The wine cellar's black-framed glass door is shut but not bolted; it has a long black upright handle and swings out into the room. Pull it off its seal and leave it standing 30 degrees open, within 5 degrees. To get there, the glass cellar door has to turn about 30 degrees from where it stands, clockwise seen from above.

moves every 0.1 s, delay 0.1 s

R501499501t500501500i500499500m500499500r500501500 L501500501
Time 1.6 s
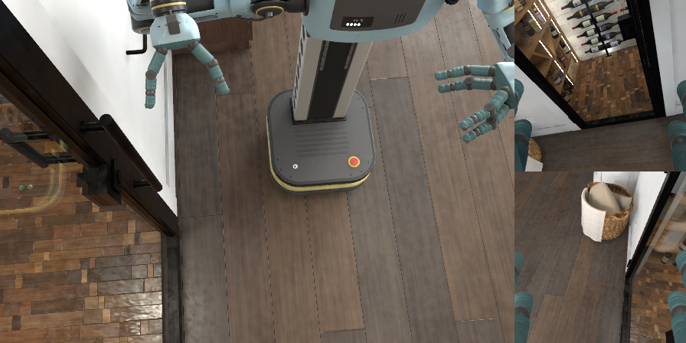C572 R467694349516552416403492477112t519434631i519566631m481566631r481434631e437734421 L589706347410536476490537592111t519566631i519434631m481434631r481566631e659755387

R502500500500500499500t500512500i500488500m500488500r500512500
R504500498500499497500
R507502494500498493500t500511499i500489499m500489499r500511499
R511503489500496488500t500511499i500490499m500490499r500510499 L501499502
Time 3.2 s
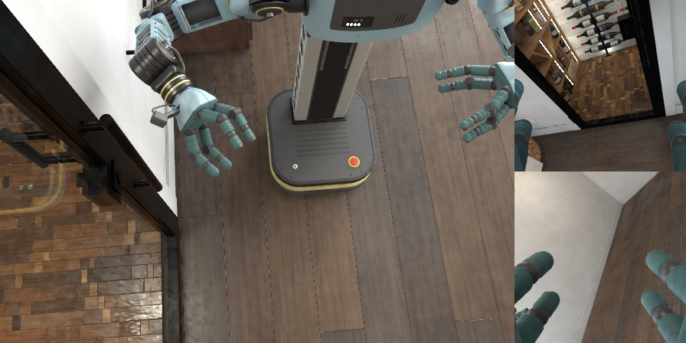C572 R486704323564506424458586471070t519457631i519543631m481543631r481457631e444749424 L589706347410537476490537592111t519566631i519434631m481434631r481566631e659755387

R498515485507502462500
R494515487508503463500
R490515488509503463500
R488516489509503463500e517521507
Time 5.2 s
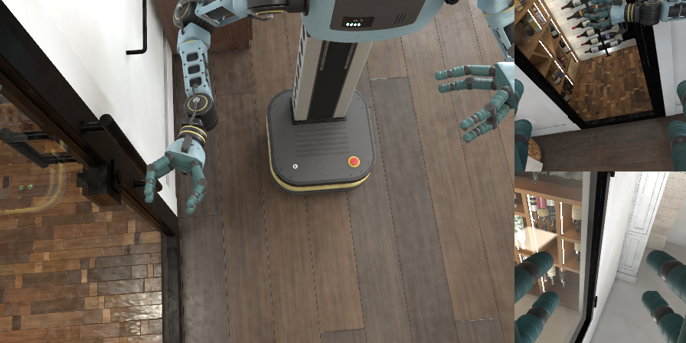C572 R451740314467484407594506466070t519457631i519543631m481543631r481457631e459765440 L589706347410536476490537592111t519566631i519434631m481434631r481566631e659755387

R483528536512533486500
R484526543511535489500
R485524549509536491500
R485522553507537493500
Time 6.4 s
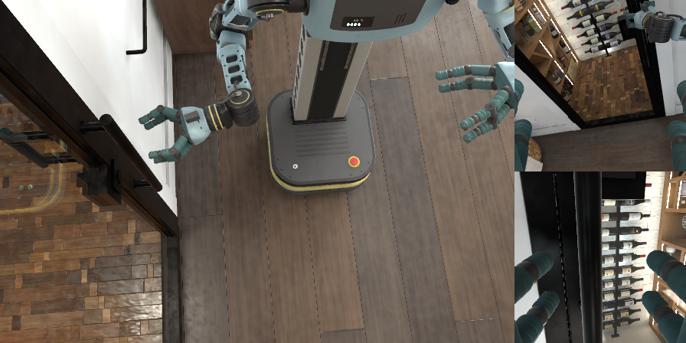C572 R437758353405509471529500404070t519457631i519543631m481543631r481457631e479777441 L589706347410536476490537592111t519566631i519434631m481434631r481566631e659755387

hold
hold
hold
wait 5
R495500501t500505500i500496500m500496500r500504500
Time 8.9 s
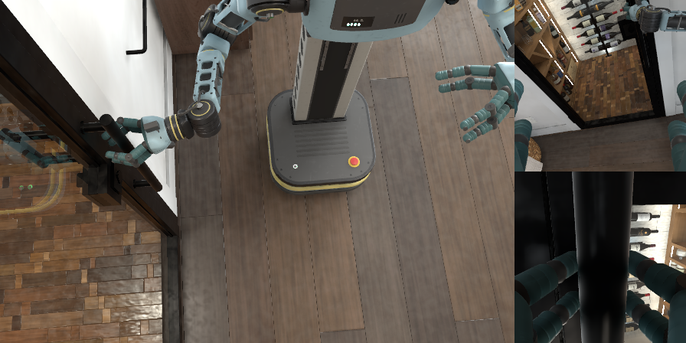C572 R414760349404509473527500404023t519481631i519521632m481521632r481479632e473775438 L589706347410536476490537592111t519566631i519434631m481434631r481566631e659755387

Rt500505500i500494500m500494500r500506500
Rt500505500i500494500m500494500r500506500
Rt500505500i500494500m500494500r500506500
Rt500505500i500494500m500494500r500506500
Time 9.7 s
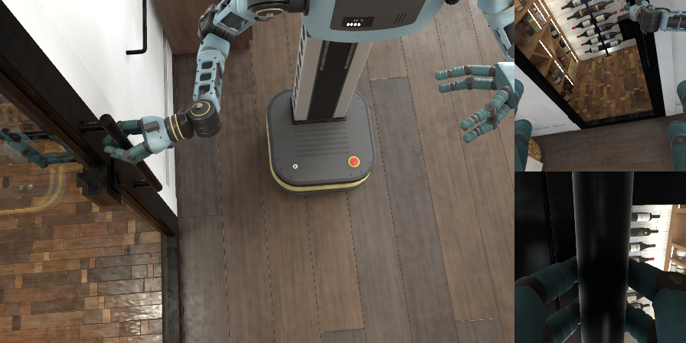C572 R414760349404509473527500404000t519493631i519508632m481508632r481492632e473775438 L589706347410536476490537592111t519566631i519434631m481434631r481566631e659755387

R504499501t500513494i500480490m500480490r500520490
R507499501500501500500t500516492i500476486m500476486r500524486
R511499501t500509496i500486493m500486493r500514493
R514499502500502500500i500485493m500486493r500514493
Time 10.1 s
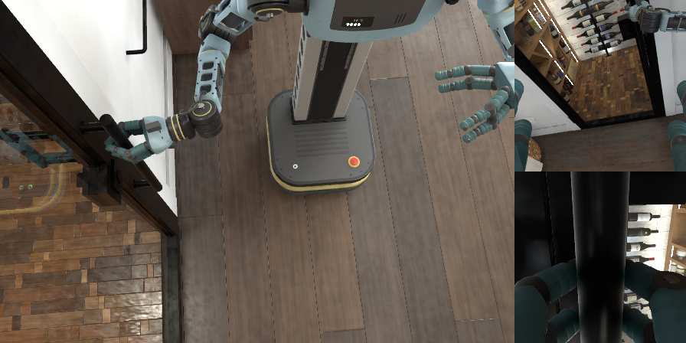C572 R415760349404509474527501404000t519495631i519506631m481505631r481495631e473776437 L589706347410536476490537592111t519566631i519434631m481434631r481566631e659755387

R517499502t500519489i500471481m500472481r500528481
R520499502499502500500t500527481i500461468m500462468r500538468
R524499501499502500500
R530499501500502499500 L506500502
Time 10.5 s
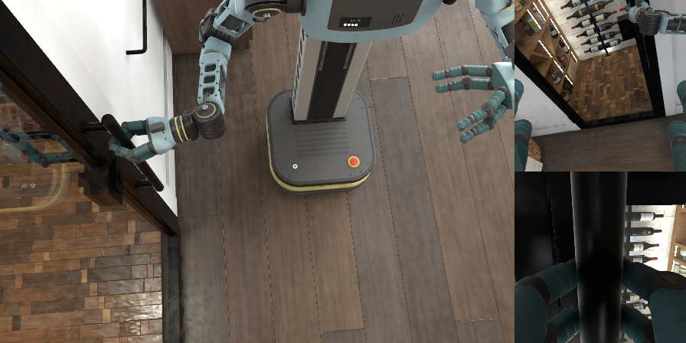C572 R417760349403508476524500403000t518495630i519505631m481505631r481495631e474777436 L588706347410537476491537592111t519566631i519434631m481434631r481566631e659755387

R537499501500502499500
R545499500
R551499499500501499500
R554499497
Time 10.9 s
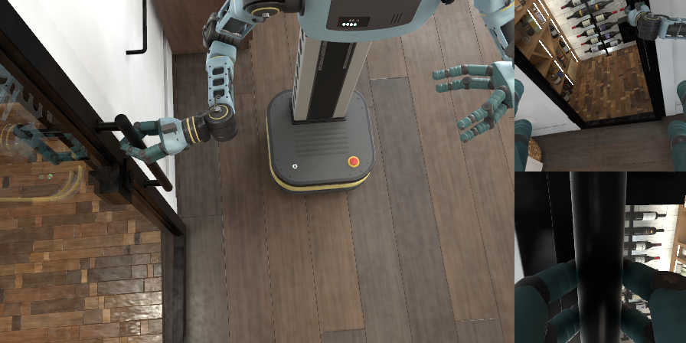C572 R425760349403508477523500403000t518495630i519505631m481505630r481495631e477778434 L589706348410537476490537592111t519566631i519434631m481434631r481566631e659755387

R553499496e514508487
R553499494t500525483
R555500493500499500500t500525483m500463469 L497499501
R557500492500497500500 L497499502
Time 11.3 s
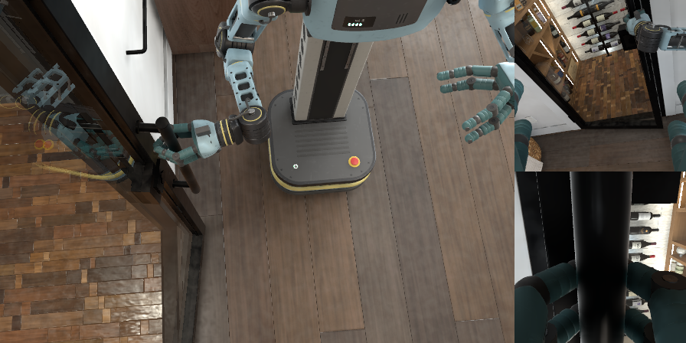C572 R447760346403509477523500403000t518496630i519505631m481505630r481495630e484781429 L590706347410536476490537592111t519566631i519434631m481434631r481566631e659755387

R560499490500494500500
R562499488500493500500
R564500485500492500500e536507486
R563500483500491500500e538506487
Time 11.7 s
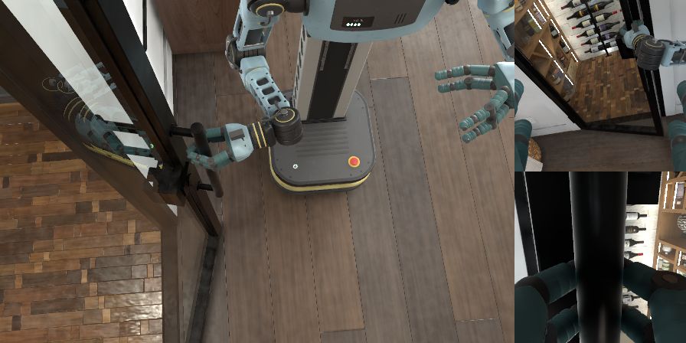C572 R463760343404509472528500404000t518496630i519505631m481505630r481495630e489783425 L589706347410537476491537592111t519566631i519434631m481434631r481566631e659754387

R563499481499490500500
R561499480499490500500
R556499480499490500500 L502500500
R551499482500491500500
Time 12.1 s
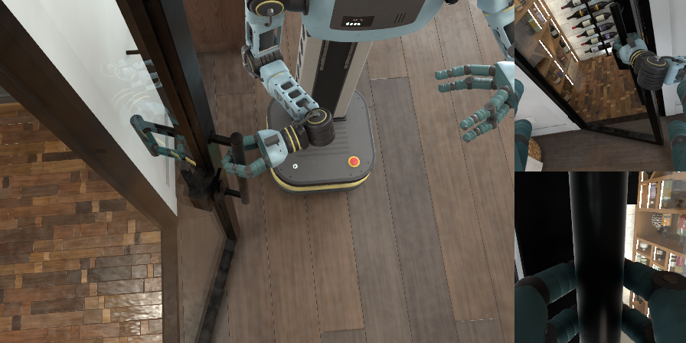C572 R484760336408509462538500408000t518496630i519505631m481505630r481495630e501785420 L590706347410536476490537592111t519566631i519434631m481434631r481566631e659755387

R545499483500491500500
R540499484500492500500 L498499502
R536500485500492500500
R532500487500493500500
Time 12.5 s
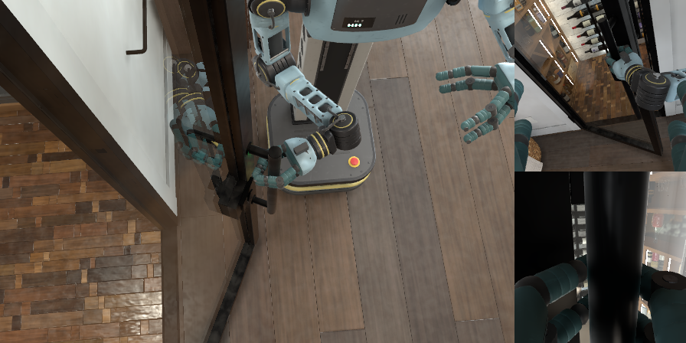C572 R501760328412509452548500412000t518496630i519505631m481505630r481495630e510784414 L590706347410536476490537592111t519566631i519434631m481434631r481566631e659754387

R529500489500494500500
R526499490500494500500
R524499492500495500500
R522499493500495500500t500520488i500468476m500469477r500531477
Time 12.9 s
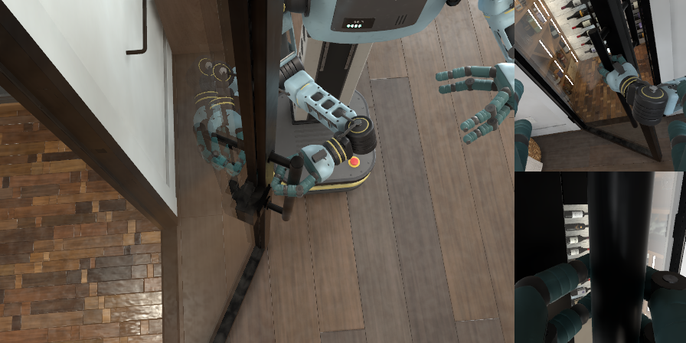C572 R510760323415508448553500415000t518496630i519505631m481505630r481495630e514783410 L589706347410536476491537592111t519566631i519434631m481434631r481566631e659755387

R520500494500496499500t500514492i500476484m500477485r500523485
R516500495501496499500t500508496i500485491m500486492r500514492
R513500496t500501499i500495497m500496497r500504497
R509500497500497500500t500499500i500497498m500498498r500501498
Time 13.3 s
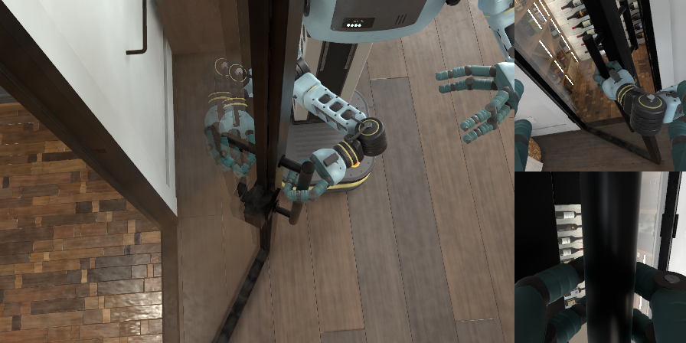C572 R516760321417509445556500417000t518495630i519507631m481506631r481494631e517782408 L590706347410536476490537592111t519566631i519434631m481434631r481566631e659755387

R505500498500498500500i500497498m500498498
R502500499
Rm500498499
hold
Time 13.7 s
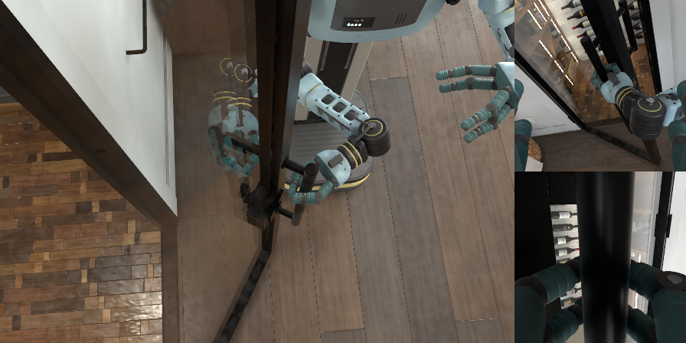C572 R518760320418509443557500418000t518494630i519507631m481507630r481493630e518782407 L590706347410536476490537592111t519566631i519434631m481434631r481566631e659755387

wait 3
R498500502r500503499
hold
Rm500497499
hold
Ri500496498
hold
hold
Rt500499500i500499500m500500499r500500499
R500499502t500487501i500511501m500512501r500488501
R501499503t500475501i500524501m500526501r500475501
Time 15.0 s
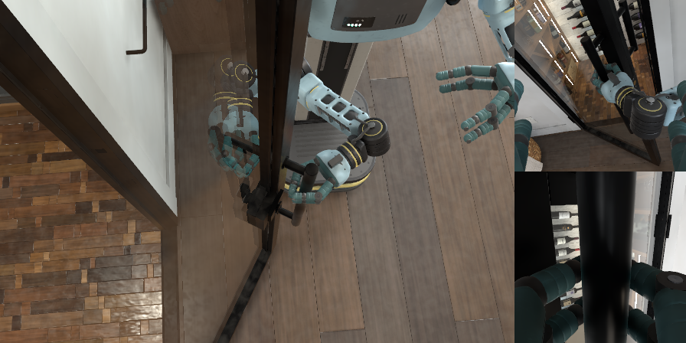C572 R518760320418509443557500418002t518491630i519509631m481509630r481491630e518782407 L590706347410536476490537592111t519566631i519434631m481434631r481566631e659755387

R502499503t500474500i500527500m500528501r500473501
R503499503m500519500
R504499504i500509500r500491500
R506499506t500498500i500503500e498500497
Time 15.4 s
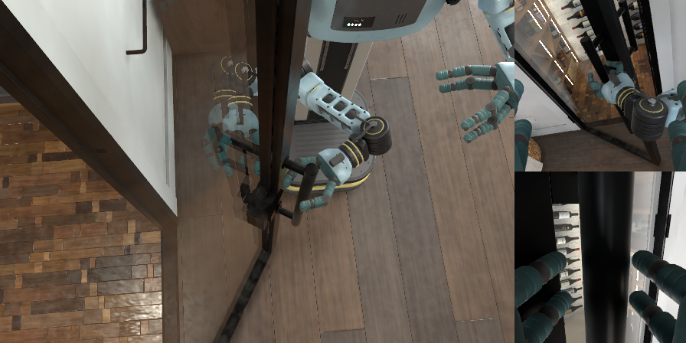C572 R519760321418509443557500418051t518466631i519534631m481534631r481467631e518782408 L590706347410536476490537592111t519566631i519434631m481434631r481566631e659755387

R508499508500499500500m500501500e496500497
R513498512499498500500e498500499
R518497515499497501500e501500503
R523497519498496502500t500501500m500499500e500501503
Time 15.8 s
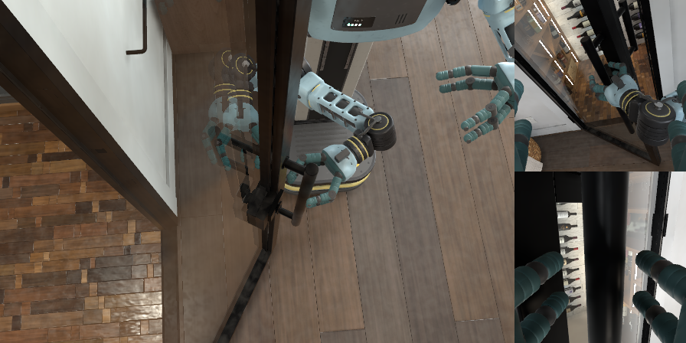C572 R523760324419508442559500419054t518465631i519535632m481535631r481465631e518782408 L590706347410536476490537592111t519566631i519434631m481434631r481566631e659755387

R525498520498494502500i500499500r500501500
R524498520497493502500e501502511
R522498519497492503500e502502514
R518497516497493503500
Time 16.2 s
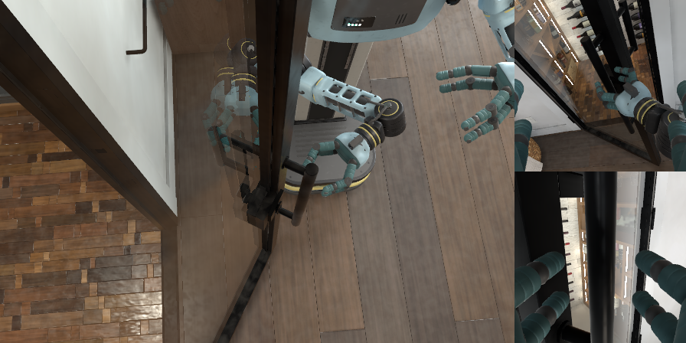C572 R532759330424504435565499424052t518466631i519534632m481535631r481466631e518783411 L590706347410536476490537592111t519566631i519434631m481434631r481566631e659755387

R514498512498494502500
R507499507
hold
hold
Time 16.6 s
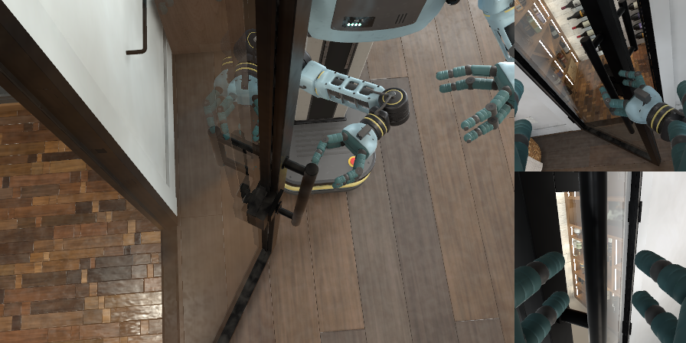C572 R536758333427502431569499427052t518466631i519534632m481535631r481466631e518783413 L590706347410536476490537592111t519566631i519434631m481434631r481566631e659755387

hold
hold
hold
hold
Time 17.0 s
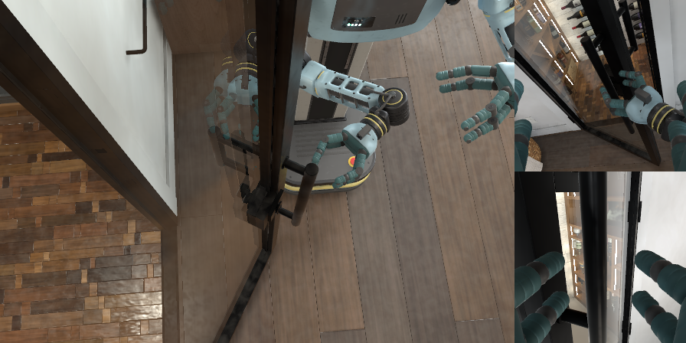C572 R536758333427502431569499427052t518466631i519534632m481535631r481466631e518783413 L590706347410536476490537592111t519566631i519434631m481434631r481566631e659755387

hold
hold
hold
hold
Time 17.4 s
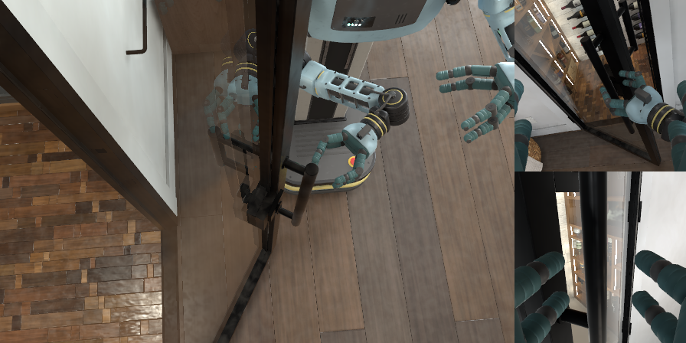C572 R536758333427502431569499427052t518466631i519534632m481535631r481466631e518783413 L590706347410536476490537592111t519566631i519434631m481434631r481566631e659755387

done
